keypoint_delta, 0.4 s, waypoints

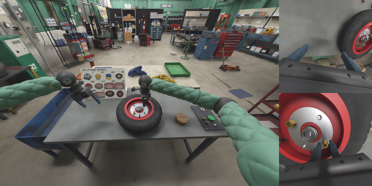R 38 541 527, 0 100 0, -6 0 100, 27. L -324 458 441, 34 94 1, 94 -34 -1, 110. Base. Camera 1426, 0 63 77, 100 0 0

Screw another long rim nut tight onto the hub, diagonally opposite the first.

R500499499520499506480499495 L500500500500500499500499499 B500500500
